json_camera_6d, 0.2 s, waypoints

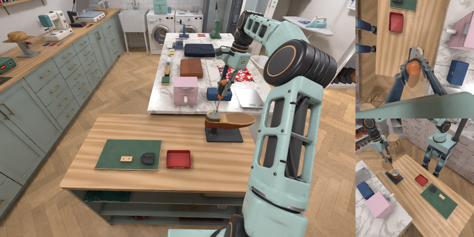R 215 -140 748, -16 74 65, -39 -66 65, 31. Base. Camera 765, 0 -72 -70
{"arm": {"position": [0.215, -0.140, 0.748], "rotation": [-0.907, 0.149, -0.393, -0.388, -0.658, 0.646], "gripper": 0.031}, "base": [0.000, 0.000, 0.000]}

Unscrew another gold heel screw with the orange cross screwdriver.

{"arm": {"position": [0.215, -0.138, 0.746], "rotation": [-0.978, -0.196, -0.073, 0.091, -0.712, 0.696], "gripper": 0.000}, "base": [0.000, 0.000, 0.000]}
